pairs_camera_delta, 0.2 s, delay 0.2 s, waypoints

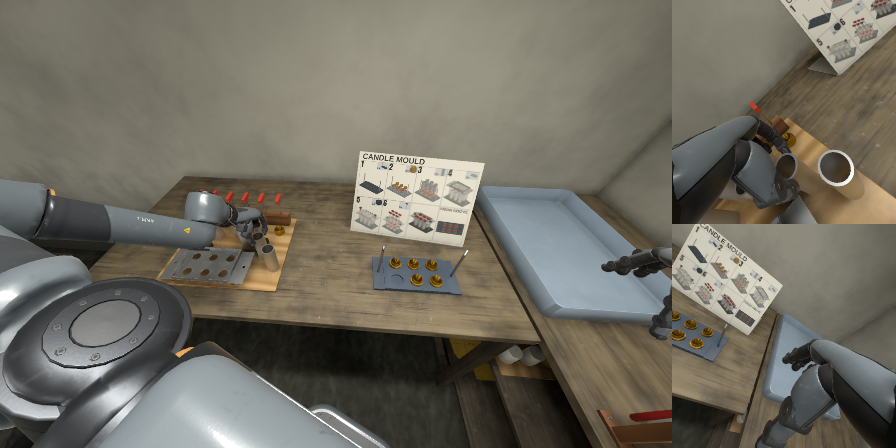R 504 120 375, 1 72 70, 32 -66 68, 96, tips 17 -13 122, 29 106 123, 6 107 125, -18 107 121. L -254 39 723, 2 73 69, -33 65 -68, 19, tips 17 -21 123, 26 -70 124, 6 -45 63, -14 -43 57. Base. Head 27 45. Camera 647, 0 -71 -70

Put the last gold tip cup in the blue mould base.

R: position x=+0 y=+0 z=+0 thumb thumb_x=+0 thumb_y=+0 thumb_z=+0 index index_x=+0 index_y=+0 index_z=+0 middle middle_x=+0 middle_y=+0 middle_z=+0 ring ring_x=+0 ring_y=+0 ring_z=+0 | L: position x=+0 y=+4 z=+4 rotation rx=+1.1 ry=-0.3 rz=+0.3 grip=-15 thumb thumb_x=+4 thumb_y=-18 thumb_z=-4 index index_x=-2 index_y=+17 index_z=-5 middle middle_x=+0 middle_y=+0 middle_z=+0 ring ring_x=+0 ring_y=+0 ring_z=+0 | base forward=+0 left=+0 turn_left=-0.1
